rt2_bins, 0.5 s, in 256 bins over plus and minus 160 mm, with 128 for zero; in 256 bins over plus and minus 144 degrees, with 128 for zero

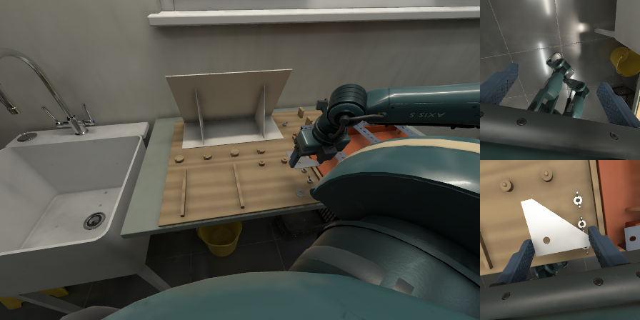R 274 -442 118, 26 -14 -96, -48 -88 0, 75. L 278 366 289, 1 0 -100, 62 -78 1, 110. Base. Head -39 43. Camera 94 -52 482, 57 -46 -68, -63 -78 0

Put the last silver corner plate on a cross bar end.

0 55 73 133 128 128 128 105 128 128 128 128 128 128 0 128 128 128 128 128
